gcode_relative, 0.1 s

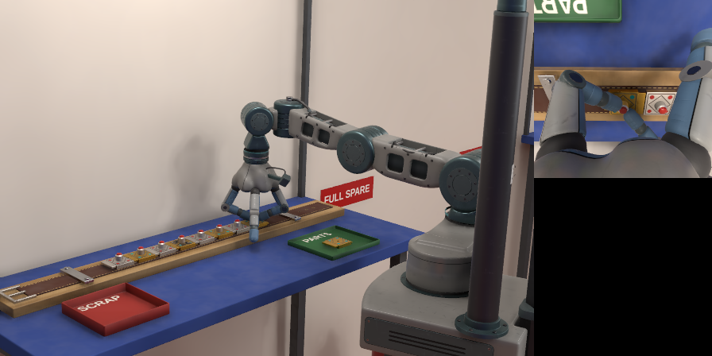R 583 -208 21, 1 0 -100, 88 47 0, 10, tips 0 -15 127, 123 0 139, 0 15 127, -123 0 139. Base. Camera -378 1567 703, 45 -85 -27, -88 -47 2

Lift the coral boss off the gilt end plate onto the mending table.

G91 G1 X0.1 Y0.0 Z1.4 A0.0 B0.0 C0.0 S0.0
M100 (thumb) 0.0 1.9 -2.0
M100 (index) -2.4 0.0 1.2
M100 (middle) 0.0 -2.4 -2.6
M100 (ring) 2.1 0.0 1.3
